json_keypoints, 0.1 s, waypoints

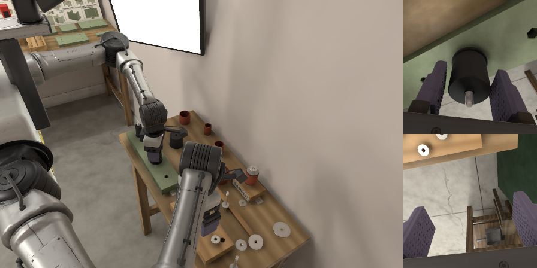R 350 -390 249, 0 0 -100, 0 -100 0, 94. L 411 -16 78, 0 0 -100, -62 -78 0, 52. Base. Camera 131 -699 842, 42 61 -67, 85 -53 6
{"right": {"points": [349.7, -390.1, 368.7, 349.8, -333.1, 248.7, 349.8, -447.1, 248.8]}, "left": {"points": [410.8, -16.3, 197.7, 388.4, -44.6, 77.6, 433.4, 12.3, 77.8]}, "base": [0.0, 0.0, 0.000]}

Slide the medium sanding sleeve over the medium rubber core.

{"right": {"points": [349.8, -390.0, 368.8, 349.9, -333.0, 248.7, 349.9, -447.0, 248.8]}, "left": {"points": [417.9, -10.0, 251.3, 395.9, -38.1, 131.1, 440.8, 18.7, 131.4]}, "base": [0.4, 0.0, 0.000]}
